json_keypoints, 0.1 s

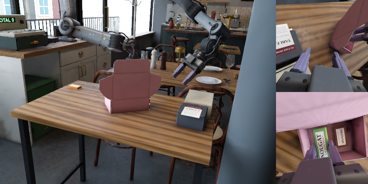R 390 97 924, 27 3 -96, 15 -99 1, 35. L 486 303 1000, 11 -66 -74, -87 -42 25, 61. Camera 1486 -93 1305, -92 18 -34, 17 98 5
{"right": {"points": [357.1, 92.4, 1039.8, 385.5, 123.7, 924.2, 393.7, 69.3, 924.6]}, "left": {"points": [473.5, 382.1, 1089.3, 450.8, 285.6, 1010.5, 521.7, 319.7, 990.2]}}

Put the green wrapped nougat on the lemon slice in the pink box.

{"right": {"points": [357.9, 92.9, 1025.8, 386.4, 123.6, 910.2, 394.4, 70.8, 910.5]}, "left": {"points": [473.6, 382.5, 1089.4, 450.9, 286.0, 1010.6, 521.8, 320.1, 990.3]}}
